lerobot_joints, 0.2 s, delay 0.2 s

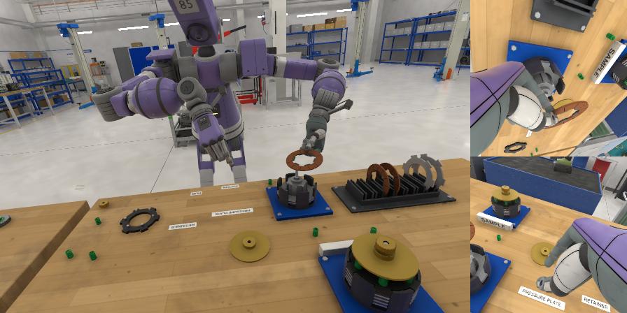R joints 99 28 -82 106 46 -69 89, 533 47 168, 0 37 -93, 100 0 0, 9, tips 15 29 124, 15 64 126, 6 44 74, -10 40 66. L joints 31 81 -26 114 95 -27 156, 509 277 159, 77 -64 1, -1 0 100, 0, tips 15 -40 125, 16 -55 125, 7 -45 63, -10 -43 56. Torso joints 470. Base. Camera 1115 47 440, -91 2 -41, 7 99 -9
{"right_j1.pos": 98.9, "right_j2.pos": 27.8, "right_j3.pos": -81.5, "right_j4.pos": 106.0, "right_j5.pos": 46.4, "right_j6.pos": -69.4, "right_j7.pos": 89.1, "right_grip.pos": 10, "right_thumb_x.pos": 15.3, "right_thumb_y.pos": 29.3, "right_thumb_z.pos": 124.4, "right_index_x.pos": 15.4, "right_index_y.pos": 63.6, "right_index_z.pos": 125.6, "right_middle_x.pos": 6.3, "right_middle_y.pos": 43.8, "right_middle_z.pos": 74.3, "right_ring_x.pos": -10.0, "right_ring_y.pos": 40.2, "right_ring_z.pos": 66.0, "left_j1.pos": 31.1, "left_j2.pos": 81.4, "left_j3.pos": -26.3, "left_j4.pos": 114.4, "left_j5.pos": 94.6, "left_j6.pos": -27.1, "left_j7.pos": 155.7, "left_grip.pos": 0, "left_thumb_x.pos": 15.2, "left_thumb_y.pos": -40.1, "left_thumb_z.pos": 124.5, "left_index_x.pos": 16.2, "left_index_y.pos": -54.7, "left_index_z.pos": 125.4, "left_middle_x.pos": 6.8, "left_middle_y.pos": -44.7, "left_middle_z.pos": 62.6, "left_ring_x.pos": -9.9, "left_ring_y.pos": -42.8, "left_ring_z.pos": 55.6, "t1.pos": 469.9, "forward.pos": 0.0, "left.pos": 0.0, "turn_left.pos": 0.0}

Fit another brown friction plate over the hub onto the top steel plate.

{"right_j1.pos": 98.9, "right_j2.pos": 27.8, "right_j3.pos": -81.6, "right_j4.pos": 106.0, "right_j5.pos": 46.3, "right_j6.pos": -69.4, "right_j7.pos": 89.1, "right_grip.pos": 10, "right_thumb_x.pos": 15.3, "right_thumb_y.pos": 29.4, "right_thumb_z.pos": 124.2, "right_index_x.pos": 15.2, "right_index_y.pos": 64.1, "right_index_z.pos": 125.7, "right_middle_x.pos": 6.2, "right_middle_y.pos": 43.9, "right_middle_z.pos": 74.7, "right_ring_x.pos": -10.3, "right_ring_y.pos": 40.2, "right_ring_z.pos": 66.6, "left_j1.pos": 25.7, "left_j2.pos": 79.5, "left_j3.pos": -33.3, "left_j4.pos": 116.0, "left_j5.pos": 81.4, "left_j6.pos": -10.0, "left_j7.pos": 166.1, "left_grip.pos": 0, "left_thumb_x.pos": 16.4, "left_thumb_y.pos": -49.8, "left_thumb_z.pos": 121.3, "left_index_x.pos": 18.2, "left_index_y.pos": -44.8, "left_index_z.pos": 122.4, "left_middle_x.pos": 6.7, "left_middle_y.pos": -44.3, "left_middle_z.pos": 63.2, "left_ring_x.pos": -9.9, "left_ring_y.pos": -42.4, "left_ring_z.pos": 56.0, "t1.pos": 470.3, "forward.pos": 0.0, "left.pos": 0.2, "turn_left.pos": 0.0}
